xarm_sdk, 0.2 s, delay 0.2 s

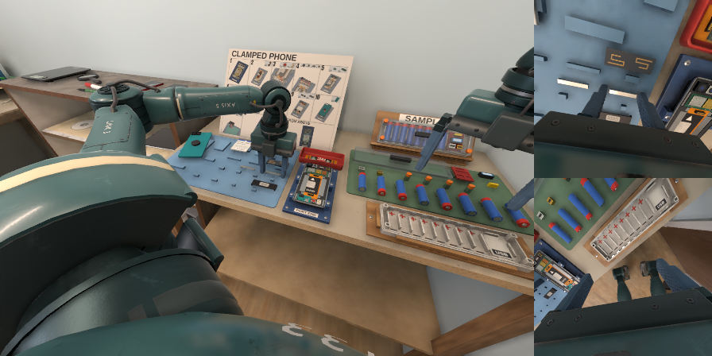R 479 38 175, 0 0 -100, 0 -100 0, 110. L 411 399 17, 0 0 -100, 47 -88 0, 52. Base. Head 48 40. Camera 86 63 384, 51 57 -64, 74 -67 0
right.set_servo_cartesian([479.1, 38.4, 175.3, -180.0, 0.0, 0.0])
right.set_gripper_position(850)
left.set_servo_cartesian([411.4, 399.3, 17.4, 180.0, -0.2, 28.2])
left.set_gripper_position(405)
base.move(0.0, 0.0, 0.0)
head.move(48.1, 40.1)

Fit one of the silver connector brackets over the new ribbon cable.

right.set_servo_cartesian([479.1, 38.3, 175.2, -180.0, 0.0, 0.0])
left.set_servo_cartesian([411.3, 399.4, 17.6, 179.5, -0.4, 28.2])
left.set_gripper_position(110)
base.move(-0.1, 0.0, 0.0)
